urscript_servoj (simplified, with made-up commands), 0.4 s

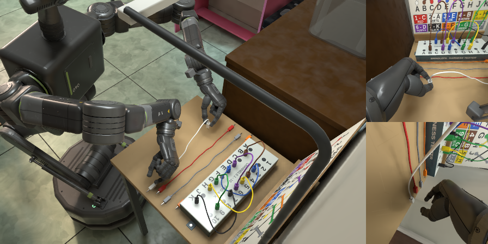R joints 116 4 -129 98 82 -109 88, 456 -174 54, -35 -77 -54, 92 -38 -7, 8, tips 15 30 124, 15 63 125, 6 44 74, -10 40 66, -22 39 60. L joints 89 51 -87 112 57 -46 80, 543 95 69, -2 -52 -85, -100 4 0, 1, tips 16 -36 125, 16 -58 126, 7 -45 62, -10 -43 56, -22 -42 50. Torso joints 176. Base. Camera 714 -543 900, -24 57 -79, 92 39 0
right: servoj([2.0331, 0.0653, -2.2577, 1.7181, 1.4231, -1.9034, 1.5343])
right: rq_move(234)
right: set_thumb([0.015, 0.030, 0.124])
right: set_index([0.015, 0.063, 0.125])
right: set_middle([0.006, 0.044, 0.074])
right: set_ring([-0.010, 0.040, 0.066])
right: set_little([-0.022, 0.039, 0.060])
left: servoj([1.5555, 0.8963, -1.5166, 1.9550, 1.0017, -0.7967, 1.3888])
left: rq_move(253)
left: set_thumb([0.016, -0.036, 0.125])
left: set_index([0.016, -0.058, 0.126])
left: set_middle([0.007, -0.045, 0.062])
left: set_ring([-0.010, -0.043, 0.056])
left: set_little([-0.022, -0.042, 0.050])
set_torso([0.176])
set_base([0.000, 0.000, 0.0000])

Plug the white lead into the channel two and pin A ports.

right: servoj([1.9634, 0.0411, -2.3129, 1.7113, 1.3748, -1.8549, 1.5753])
right: set_middle([0.006, 0.043, 0.074])
right: set_ring([-0.010, 0.040, 0.067])
right: set_little([-0.021, 0.040, 0.060])
left: servoj([1.5527, 0.8961, -1.5177, 1.9539, 0.9998, -0.7946, 1.3890])
left: rq_move(255)
left: set_thumb([0.017, -0.045, 0.122])
left: set_index([0.018, -0.048, 0.123])
left: set_middle([0.007, -0.045, 0.063])
left: set_ring([-0.010, -0.042, 0.056])
left: set_little([-0.021, -0.041, 0.051])
set_base([0.000, 0.000, -0.0001])
